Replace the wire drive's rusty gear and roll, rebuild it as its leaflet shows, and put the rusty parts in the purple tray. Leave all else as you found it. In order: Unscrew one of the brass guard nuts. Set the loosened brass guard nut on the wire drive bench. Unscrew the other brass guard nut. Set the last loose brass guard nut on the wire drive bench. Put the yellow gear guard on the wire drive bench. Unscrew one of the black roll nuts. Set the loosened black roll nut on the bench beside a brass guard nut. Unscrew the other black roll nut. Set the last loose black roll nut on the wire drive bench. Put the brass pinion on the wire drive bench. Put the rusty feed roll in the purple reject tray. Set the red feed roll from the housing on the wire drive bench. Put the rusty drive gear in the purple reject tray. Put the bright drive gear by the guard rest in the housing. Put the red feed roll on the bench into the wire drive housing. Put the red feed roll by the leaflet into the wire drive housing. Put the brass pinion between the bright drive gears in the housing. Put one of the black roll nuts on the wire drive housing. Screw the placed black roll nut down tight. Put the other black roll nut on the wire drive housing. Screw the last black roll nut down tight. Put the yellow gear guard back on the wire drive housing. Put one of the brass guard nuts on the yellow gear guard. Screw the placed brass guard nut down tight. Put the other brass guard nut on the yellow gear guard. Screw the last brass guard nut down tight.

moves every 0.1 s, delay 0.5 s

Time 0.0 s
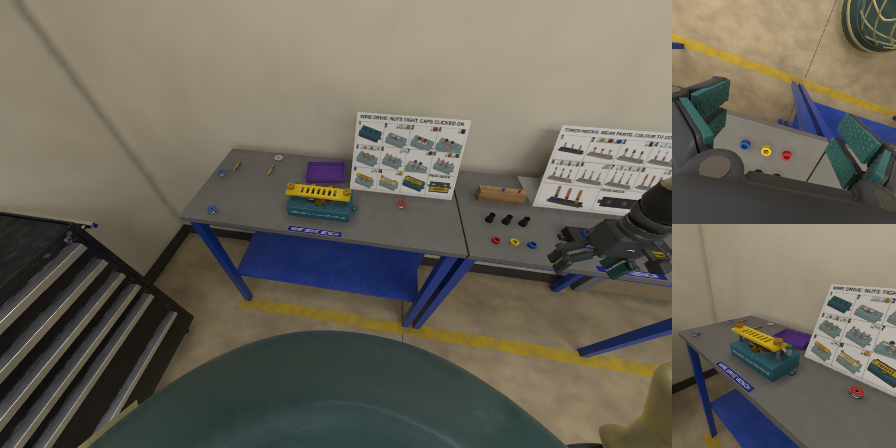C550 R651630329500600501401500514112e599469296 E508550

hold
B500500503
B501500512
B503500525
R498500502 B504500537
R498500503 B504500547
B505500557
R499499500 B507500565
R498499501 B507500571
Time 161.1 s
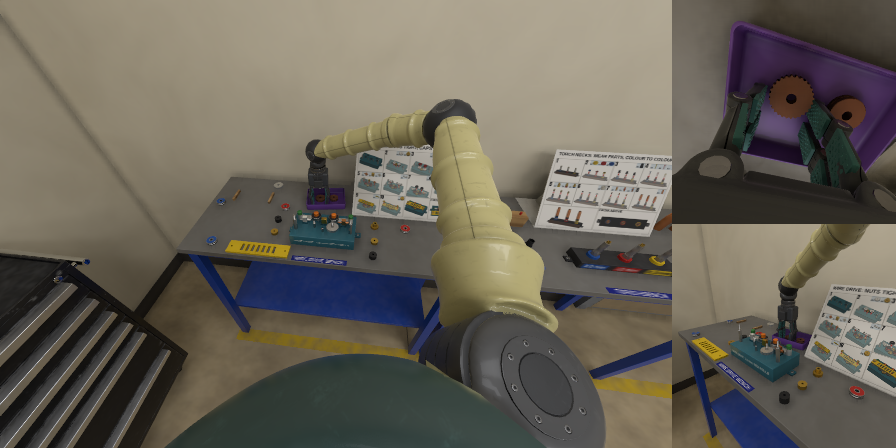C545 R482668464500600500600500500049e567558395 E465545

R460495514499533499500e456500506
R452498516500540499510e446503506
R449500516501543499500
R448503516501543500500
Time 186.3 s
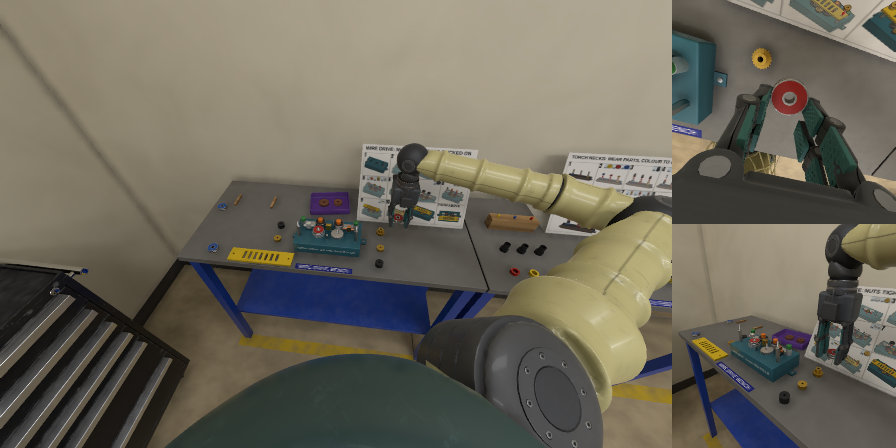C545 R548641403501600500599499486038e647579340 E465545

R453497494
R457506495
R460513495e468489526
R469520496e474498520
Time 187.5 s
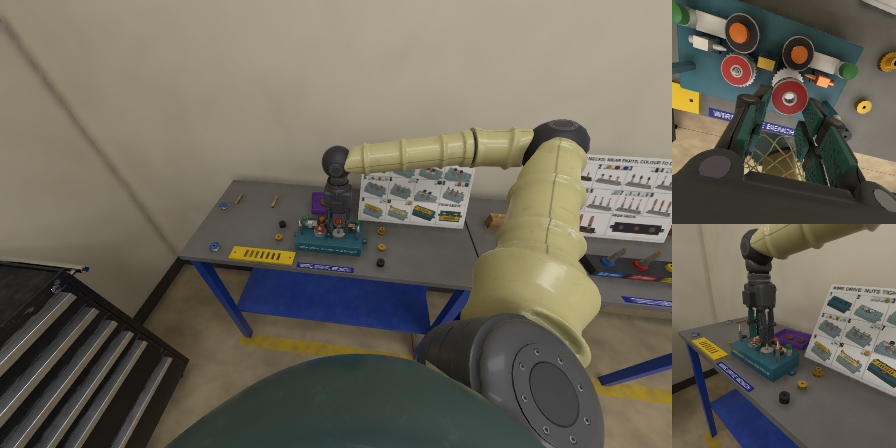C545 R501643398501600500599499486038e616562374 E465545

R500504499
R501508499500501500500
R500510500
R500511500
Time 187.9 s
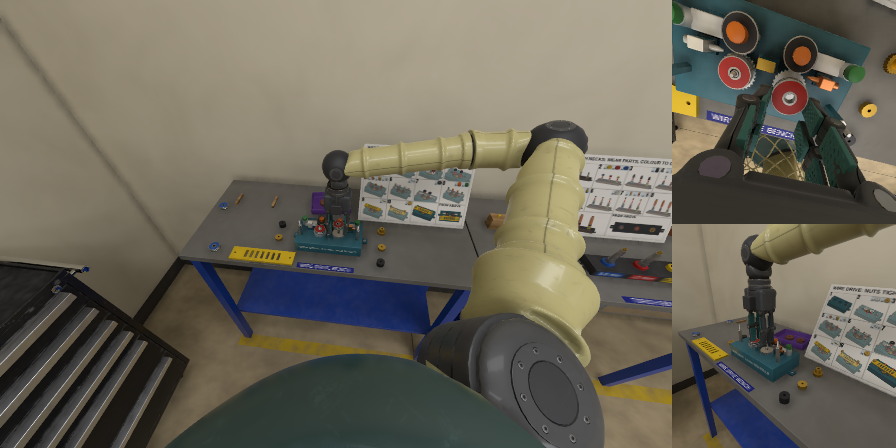C545 R501645398500600500599500486038e616563374 E465545

R500510499
R500508499
R499507499
R499507500
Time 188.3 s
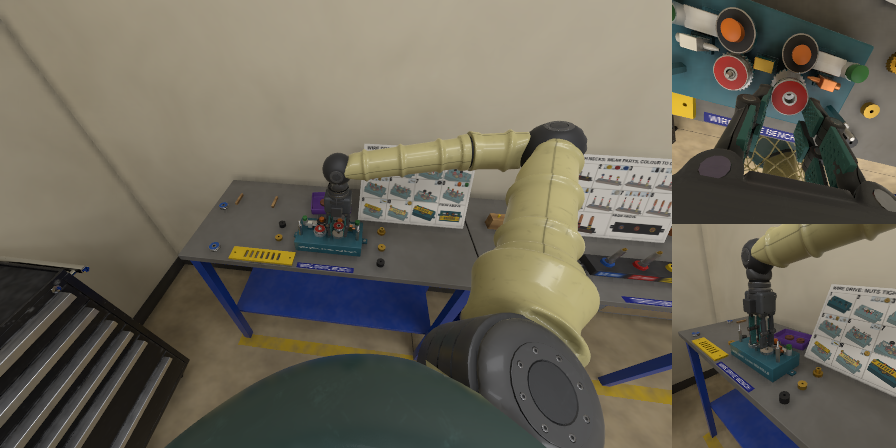C545 R501648398500600500599500486038e616563375 E465545

R500504500
hold
hold
R500501499
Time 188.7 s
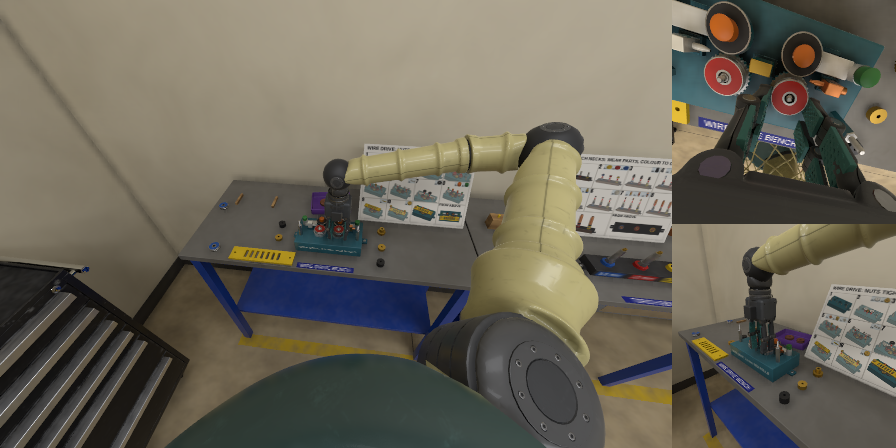C545 R501652398500600500599500486038e615564375 E465545

R500502499
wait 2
R500502499500500500515
R500502499500500500505
hold
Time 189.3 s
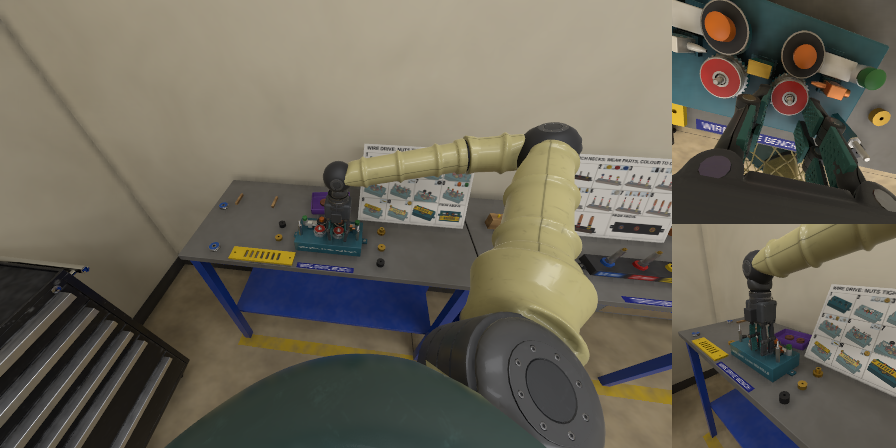C545 R501653398500600500599500486038e615564375 E465545

hold
R499499500
hold
R499494500
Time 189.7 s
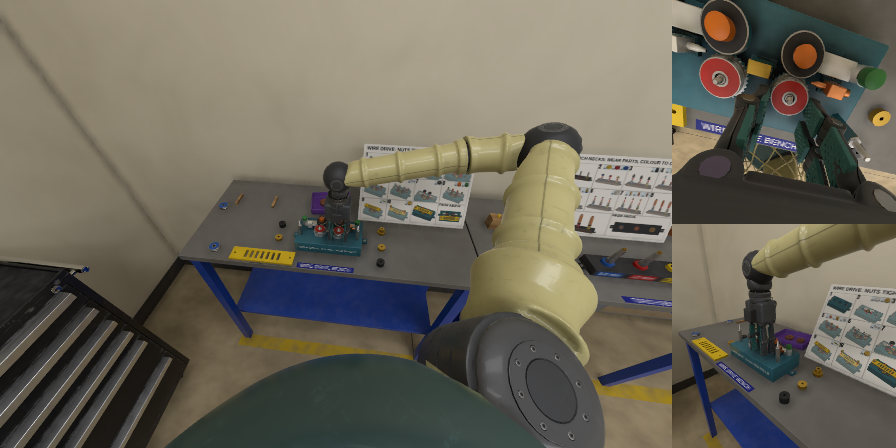C545 R502653398500600500599500486050e615564375 E465545

R500485499
R500475499
R501468500
R507465502e511498492
R516464505e518503487
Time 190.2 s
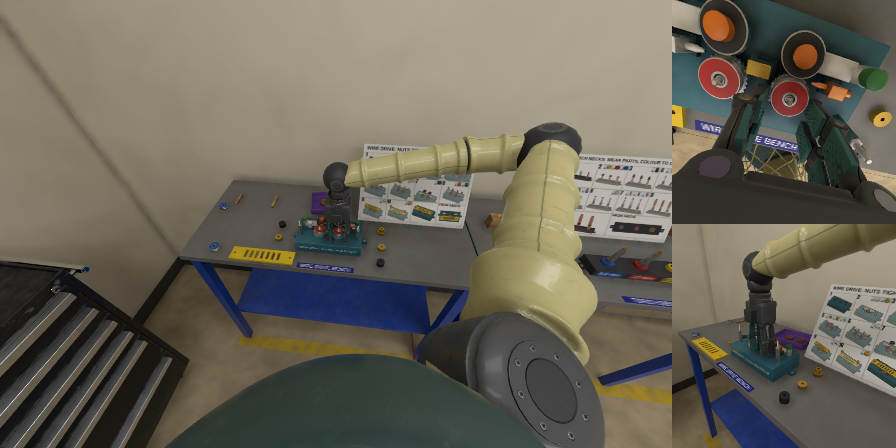C545 R501653398500600500599500486043e615564375 E465545

R528471508e525506481
R538480511
R544490513500500500491
R546502514
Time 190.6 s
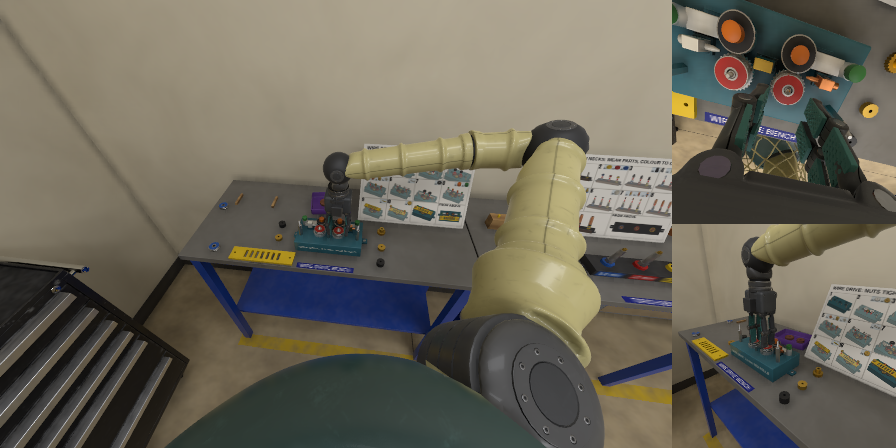C545 R502642398500600500599500486043e618562373 E465545

R545513513
R541522512
R536530511500500499500
R530536509
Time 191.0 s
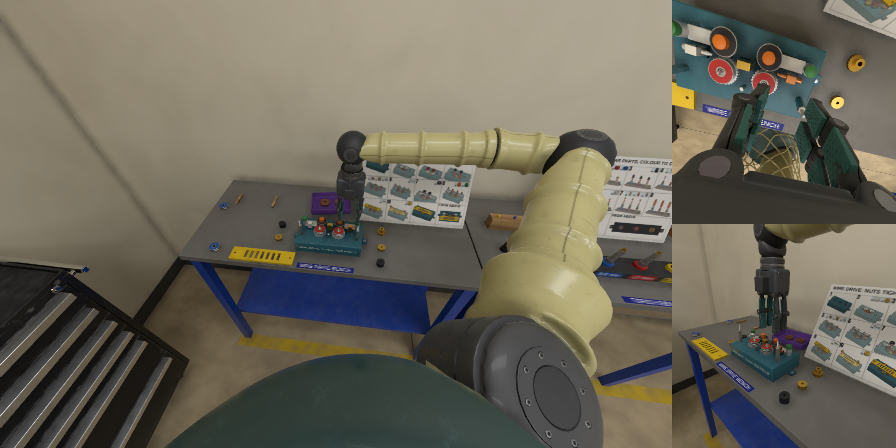C545 R515631402499600500599501486043e631566362 E465545

R522537505
R514534503
R507528501
R502519500
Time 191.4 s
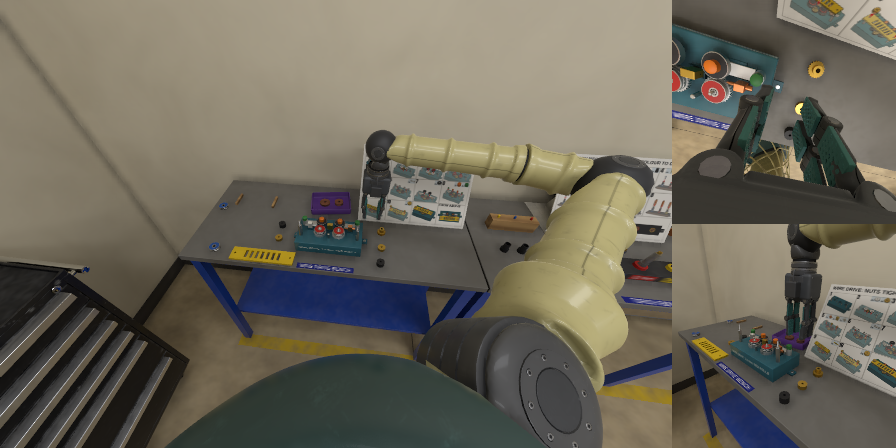C545 R534638408499600500599501486034e642574351 E465545

R500511500
hold
hold
hold
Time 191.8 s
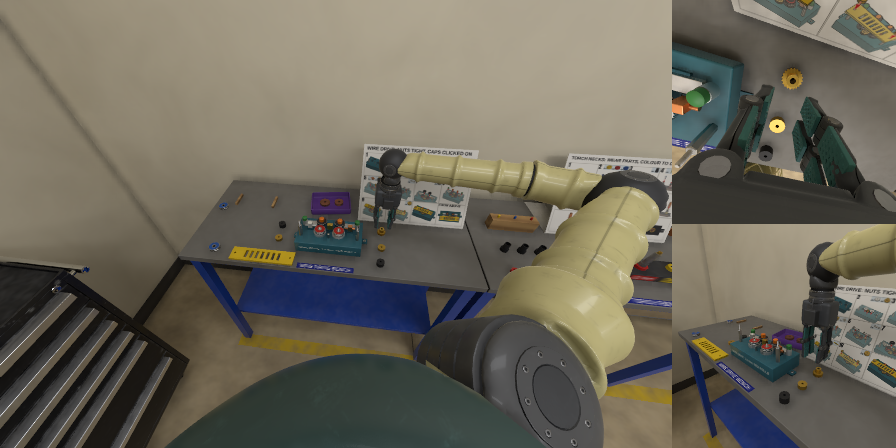C545 R543654410500600500599500486034e644577348 E465545

R500505499
R500511500
R500514500
R499514500
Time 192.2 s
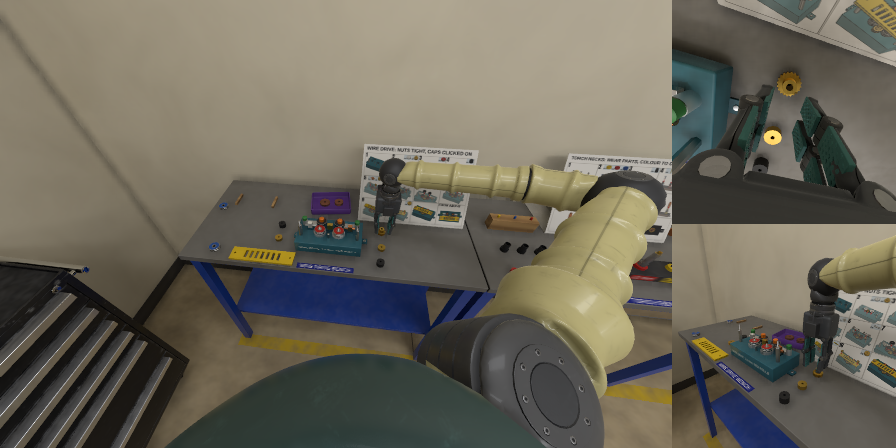C545 R544658410500600500599500486034e644577348 E465545

R499512500
R499509499500500500475
hold
R500501499
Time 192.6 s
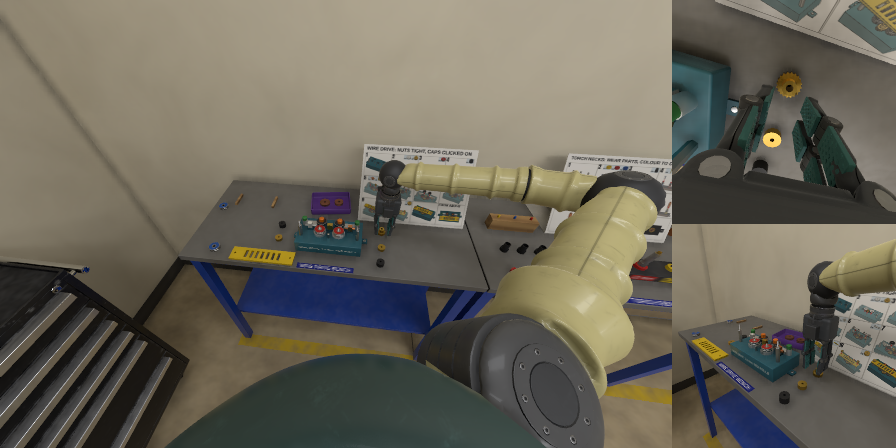C545 R544661410500600500599500486034e643577349 E465545

hold
hold
hold
R499489500
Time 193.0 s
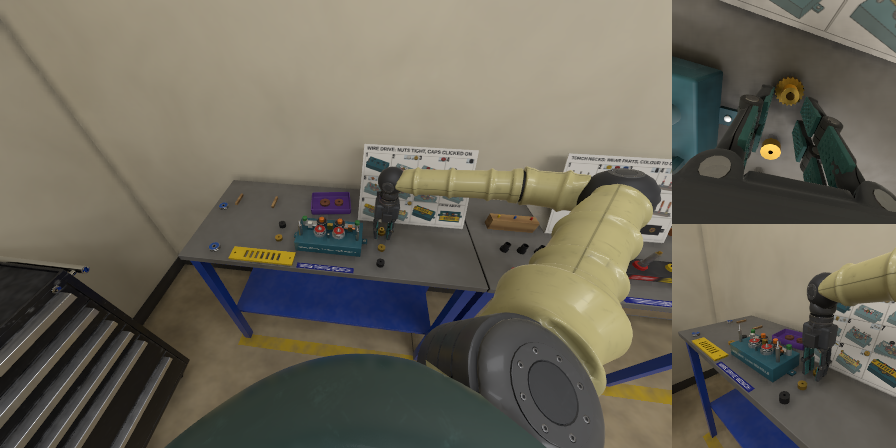C545 R544666410500600500599500486026e642576350 E465545

R499478500
R499469499
R497463498
R491457497
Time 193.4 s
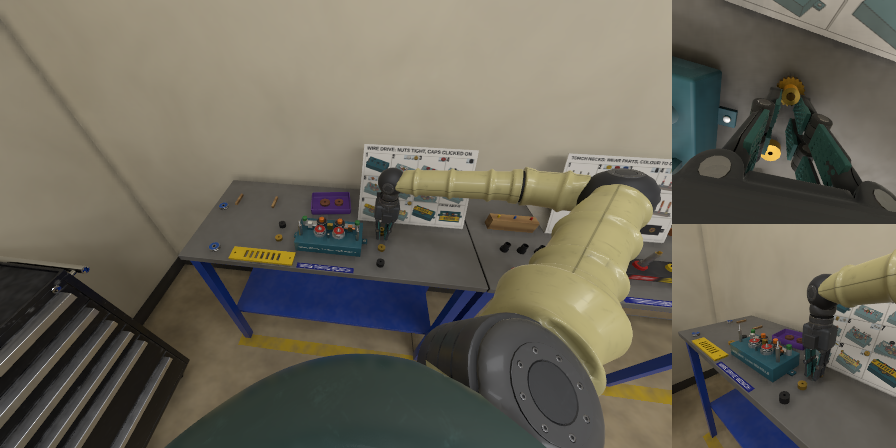C545 R544666410500600500599500486017e643577350 E465545

R483455495
R473459491
R463465488
R456476485
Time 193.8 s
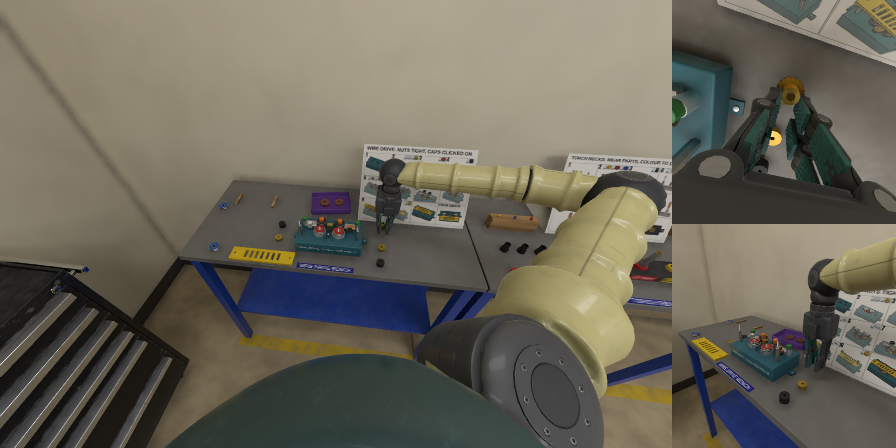C545 R543654410500600500599500486017e644577348 E465545

R453485484
R451493483e469484530
R451500483e466486530
R452507483
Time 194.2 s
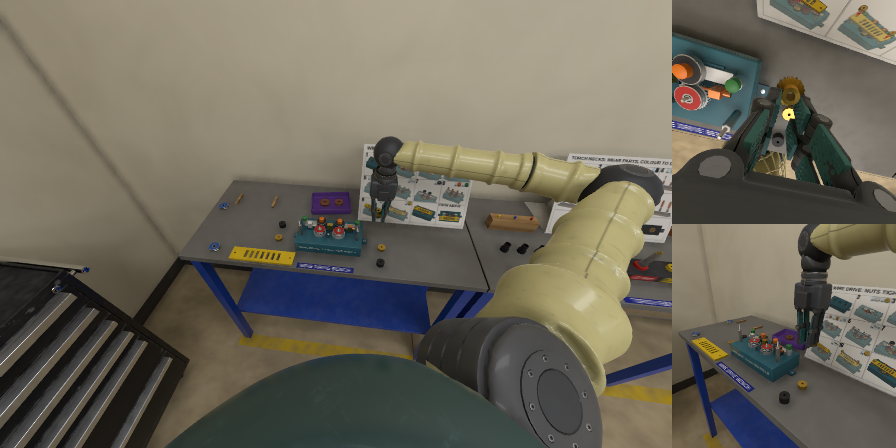C545 R532636407500600500599500486017e640572353 E465545

R453511484
R460515486
R469517489
R481516493
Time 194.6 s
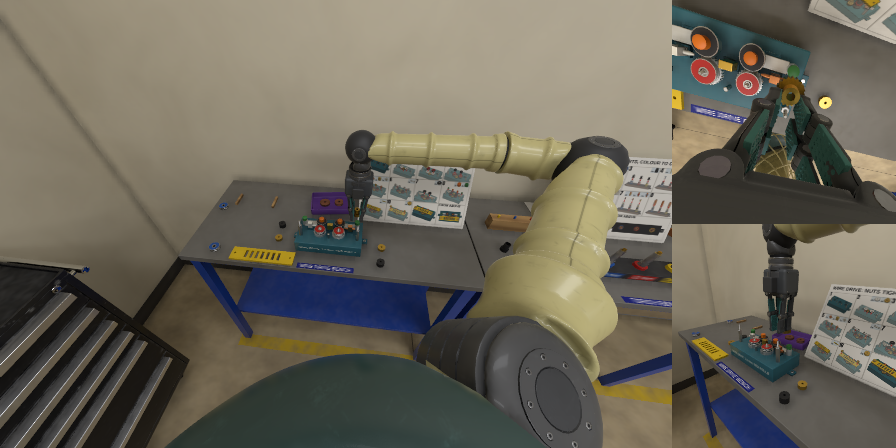C545 R512633400501600500599499486017e626565367 E465545

R491513497
R498507499
hold
hold
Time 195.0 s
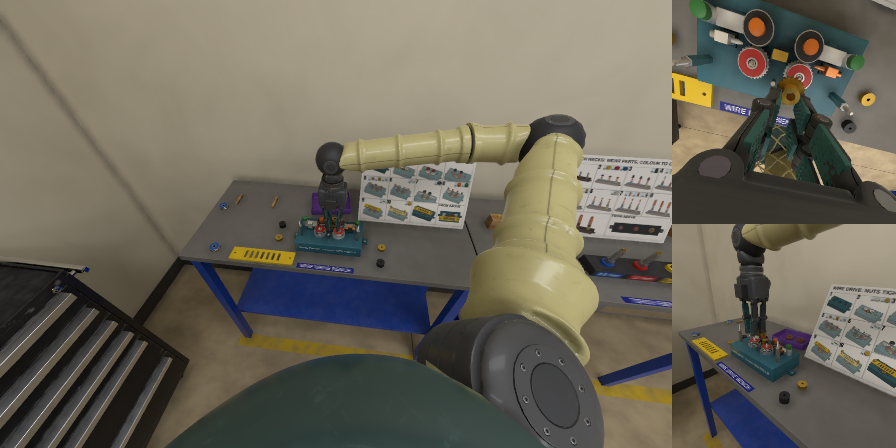C545 R495639394501600500599499486017e611559377 E465545

R499500500
hold
hold
R500504499
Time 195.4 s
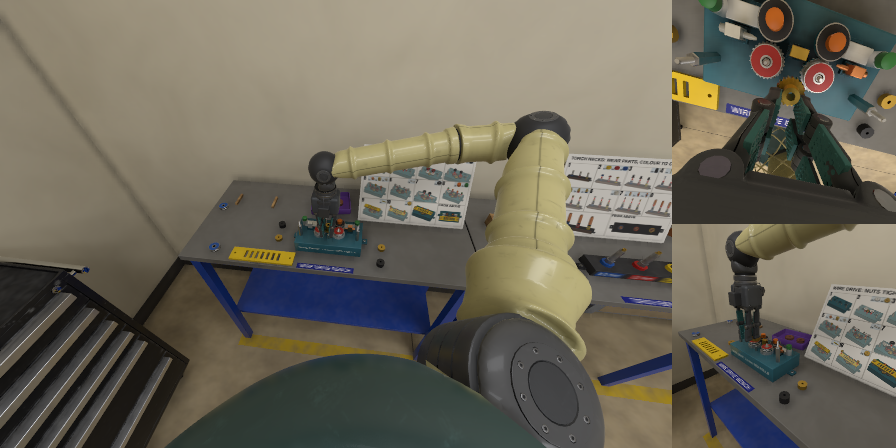C545 R492643393500600500599500486017e608560379 E465545

R500509499
R499512499
R499511499
R499510499
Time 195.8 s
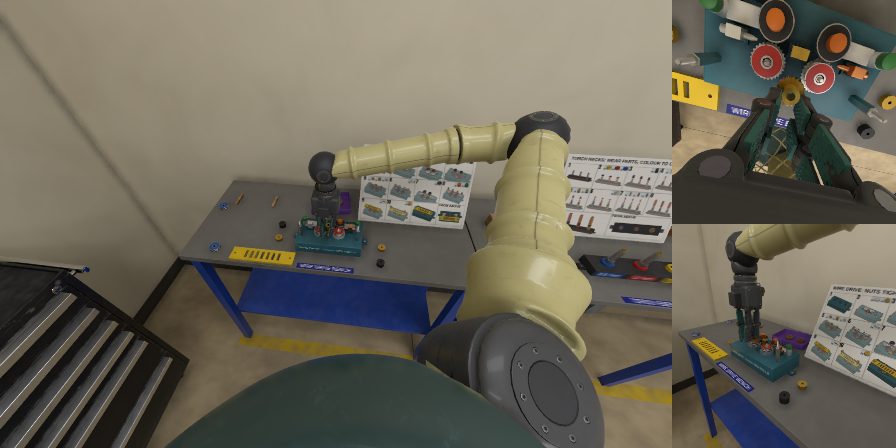C545 R492643393500600500599500486017e608560379 E465545

R499508499
R500508499e498506501
R500509499
R500509499
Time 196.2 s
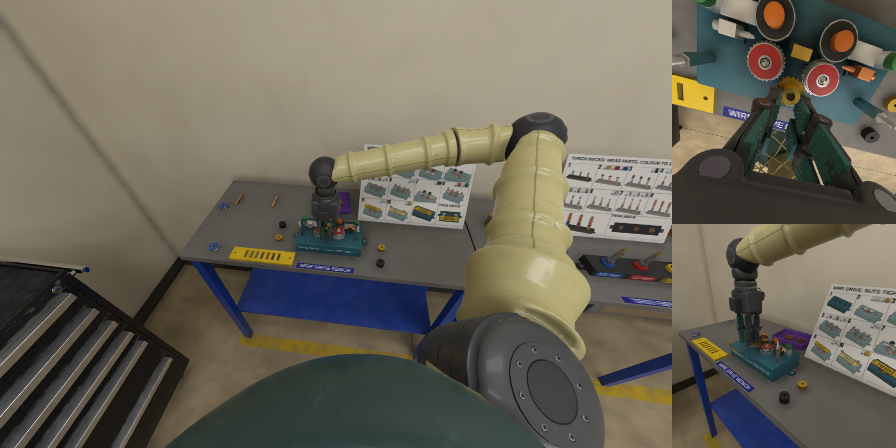C545 R492648393500600500599500486017e607561380 E465545

R499506499
R499503499
hold
R500501499
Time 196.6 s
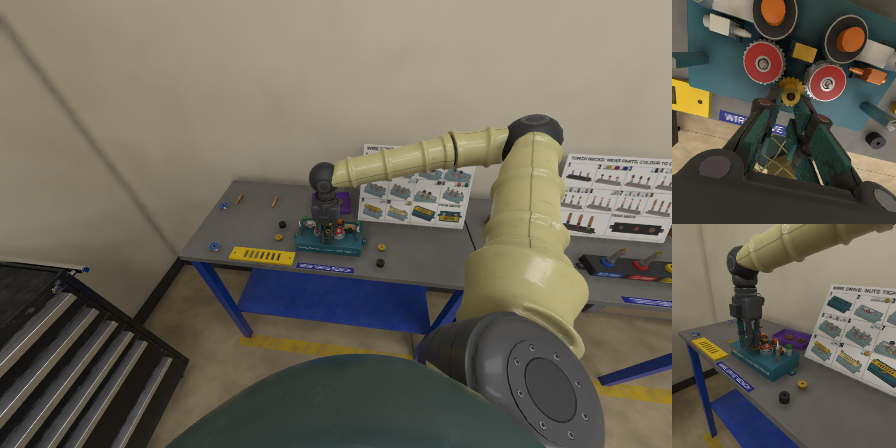C545 R492652393500600500599500486017e607562380 E465545

hold
R500501499500500500515
R500501499500500500504
R499499499
R499490500
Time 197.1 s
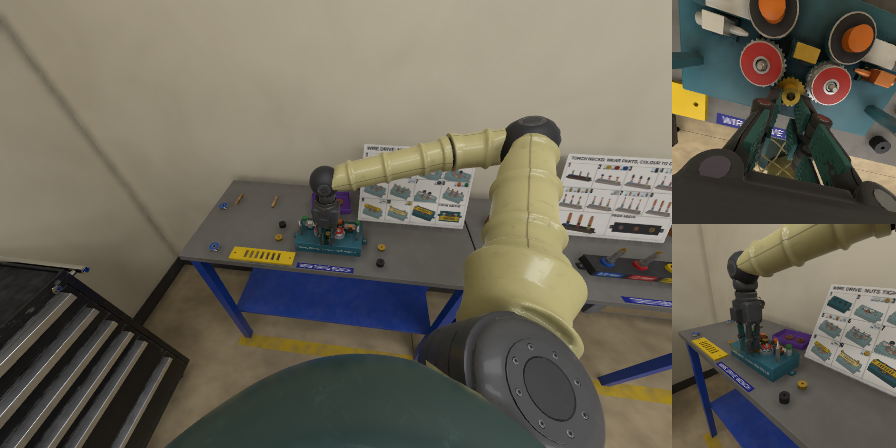C545 R492653393500600500599500486017e607563380 E465545

R500480500500499500500
R503473499500497500500
R507470497500495499500
R519470493500492499500e524500485
R531473489499488500500e535509477
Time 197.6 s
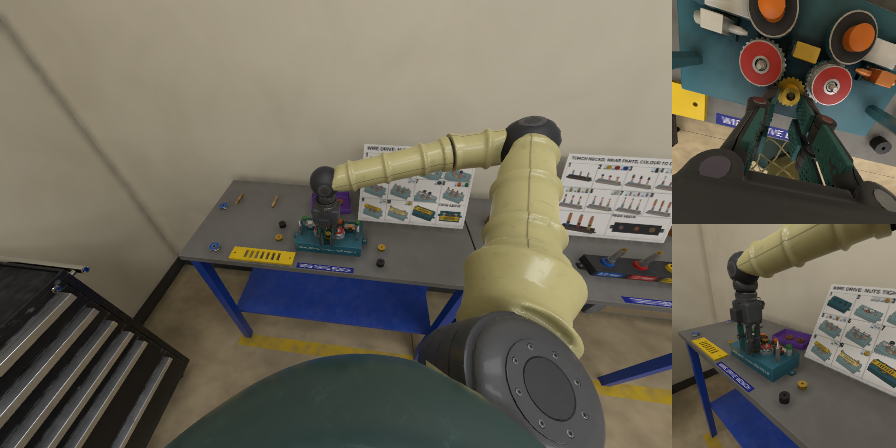C545 R492653393500600500599500486021e607562380 E465545

R541478486499487500500
R546485485500486500523
R547495484500486499500
R547502484500486499500
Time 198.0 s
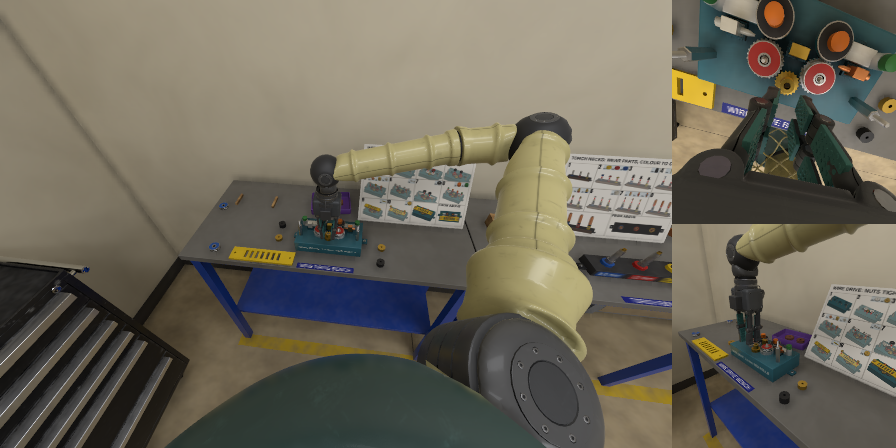C545 R494641392500600500600500491021e613560376 E465545

R546512485500486499500
R543522485499486499500
R535531488499486499500
R526538491500487500500
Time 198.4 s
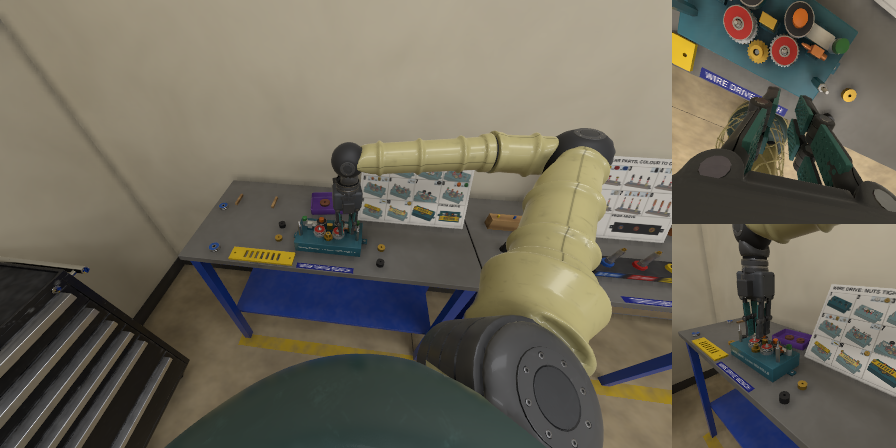C545 R512633386499600500599501512028e632567361 E465545

R516538494500489500500
R509533496500490499500
R504524498500493499500
R501516499500496500500
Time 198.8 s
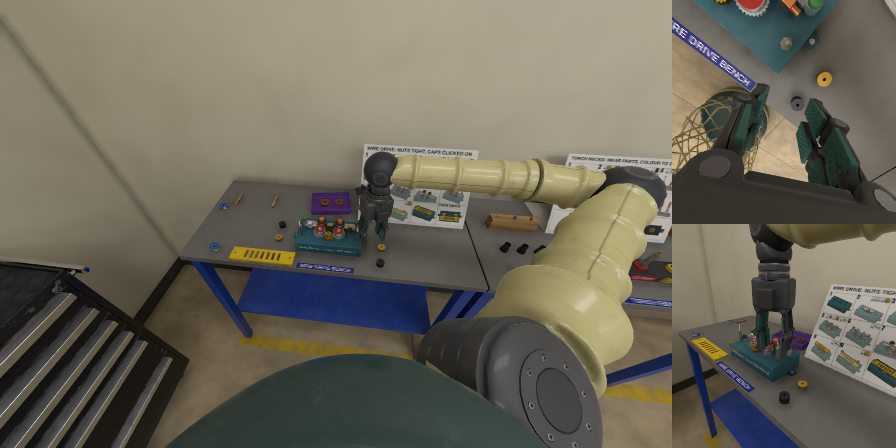C545 R531640380500600500595500532044e647579344 E465545

R500507499
hold
hold
hold
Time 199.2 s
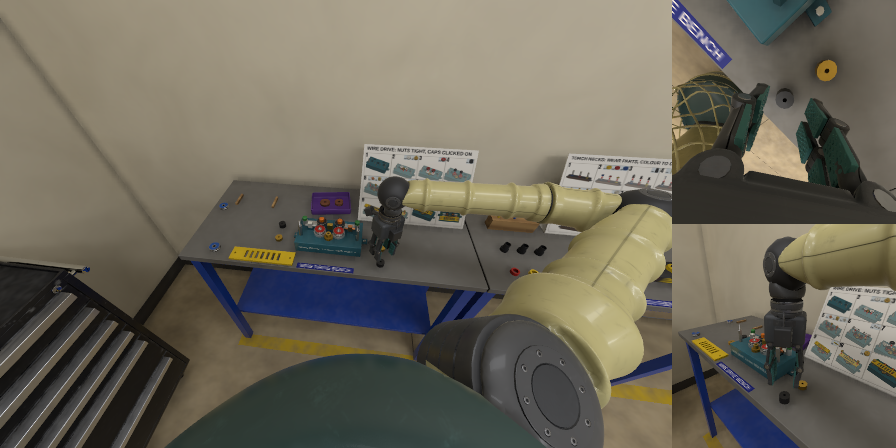C545 R538656378500600500588500547044e650581339 E465545

hold
R499500499500499500500
R499504499
R499511499
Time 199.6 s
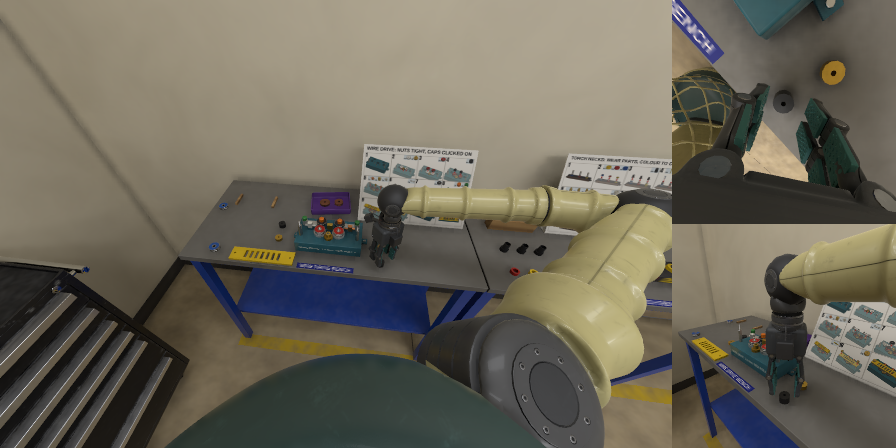C545 R538659378500600500587500549044e650581339 E465545

R500515500
R500515499
R500511499500500500474
hold
hold
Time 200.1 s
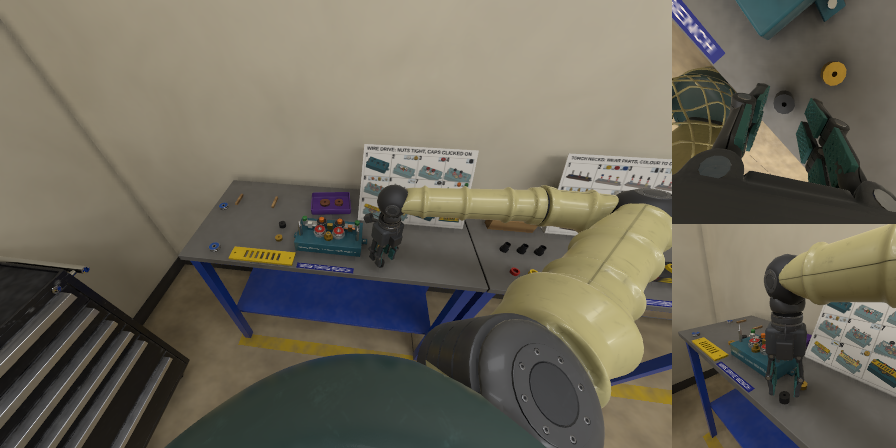C545 R538660378500600500587500550044e650581340 E465545

hold
R499500500
R499500500500500500492
hold
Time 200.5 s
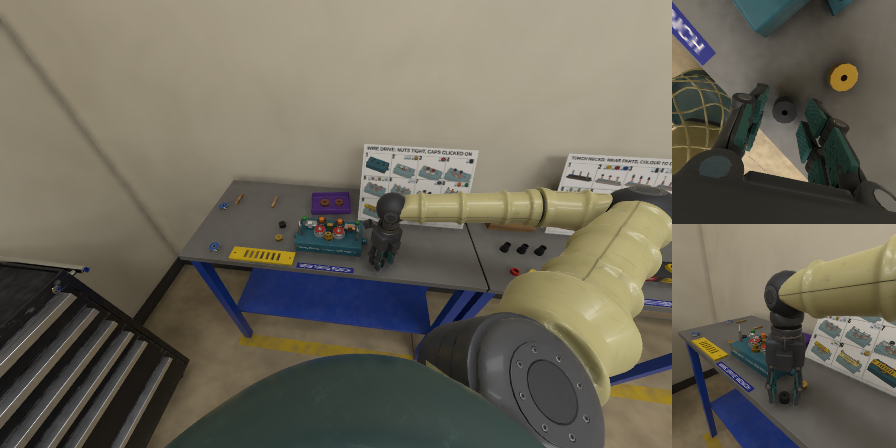C545 R538666378500600499587500550030e649581341 E465545

hold
R500489499
R500477500
R499467500501497500500
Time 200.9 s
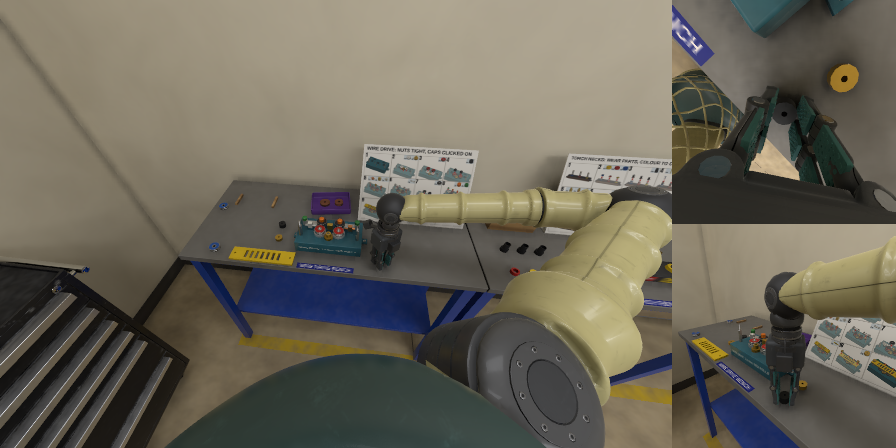C545 R538666378500600499587500550025e649581341 E465545

R496461501500493500500
R490456506500490499500
R483454511500487499500
R474459517499486499500
R466466522499485500500
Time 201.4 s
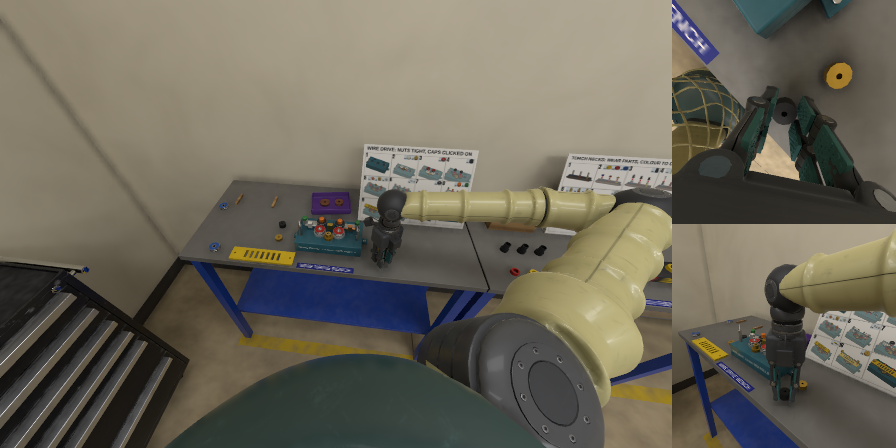C545 R538659378500600500586500550025e650582339 E465545

R460476527500485500500
R457487528500486500500
R456498528500486500500e460476539
R458508527501486501500e460483534
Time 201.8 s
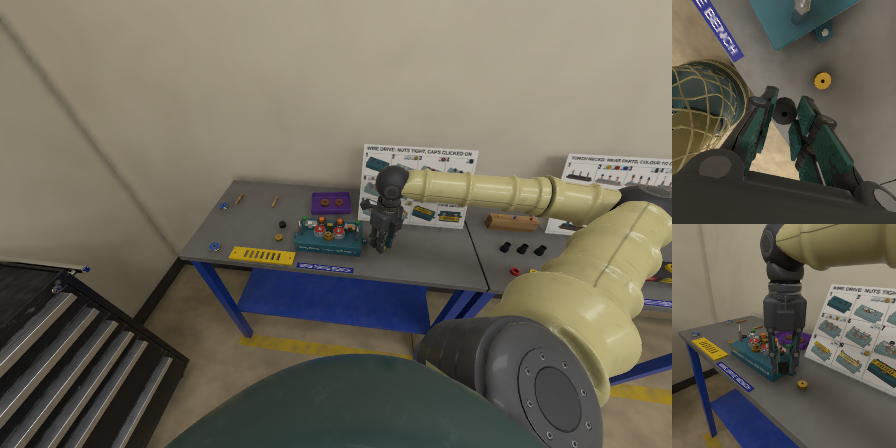C545 R533640381500600500577500564025e646577346 E465545

R465518523501488501500e467490527
R475523517501490501500
R486521509501492501500
R494516503501495501500
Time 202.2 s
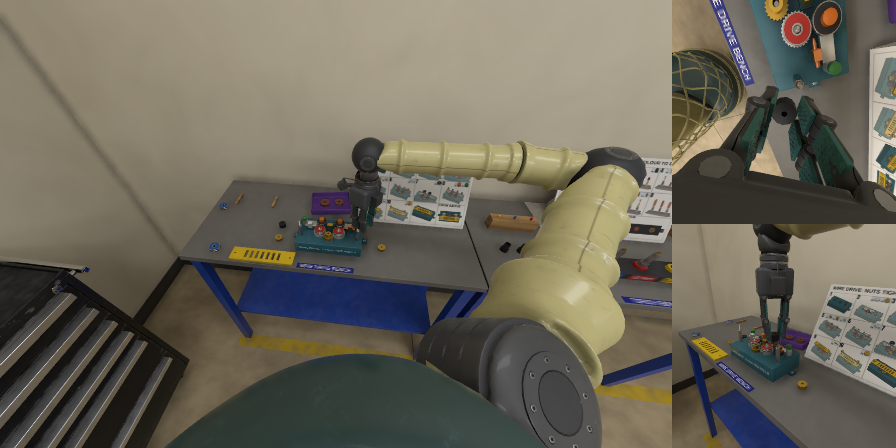C545 R516631393501600499561500579025e629565364 E465545

R499509500
hold
R500500500500500500500
R500499499
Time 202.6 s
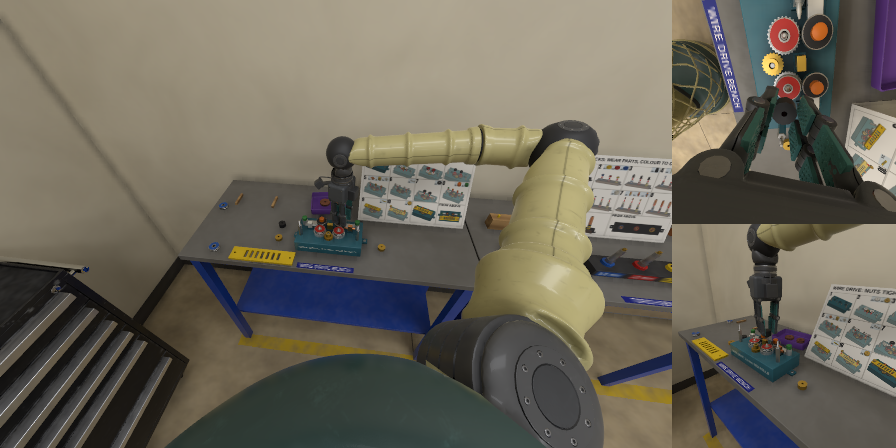C545 R503639402501600500546500589025e616561374 E465545

hold
R500500499
R500502500
R500505500
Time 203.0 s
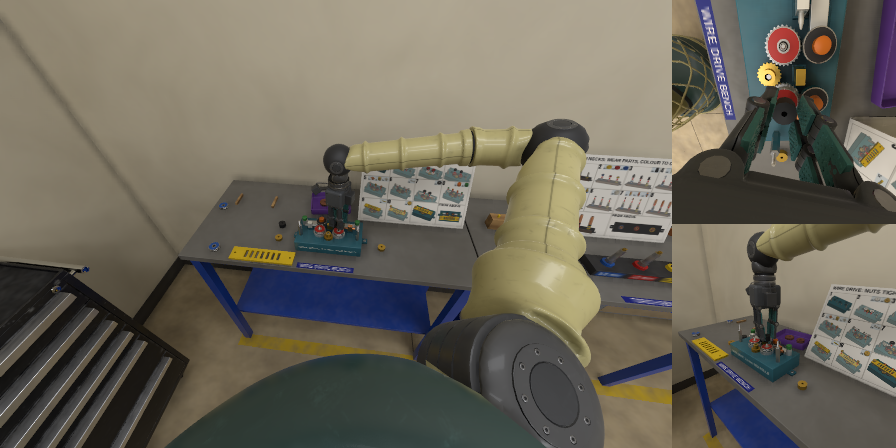C545 R502642403500600500544500590025e616562374 E465545

R500507499
R500508499
R500508499
hold
hold
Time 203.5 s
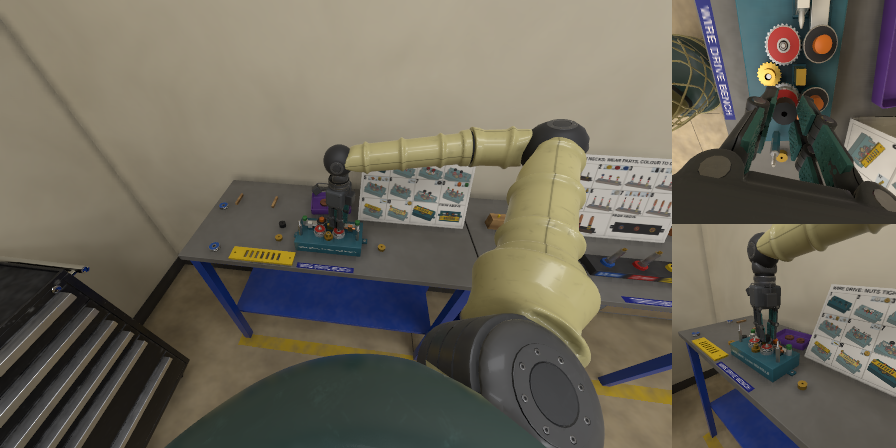C545 R502643403500600500544500590025e616562374 E465545

hold
R500501499
R500502499
hold
